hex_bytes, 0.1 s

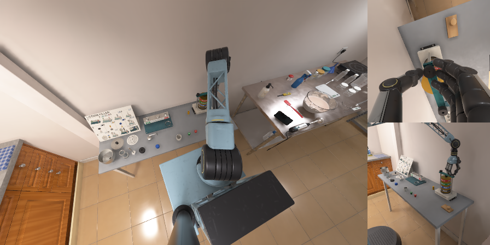R 300 916 968, 0 100 0, -2 0 -100, 30, tips 0 -25 176, 30 18 176, 0 27 179, -30 17 176. Camera 1201, 0 85 52, 100 0 0

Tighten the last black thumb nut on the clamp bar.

7FF8027FC7FE8015C0C768007E0801800820800800823801800822800
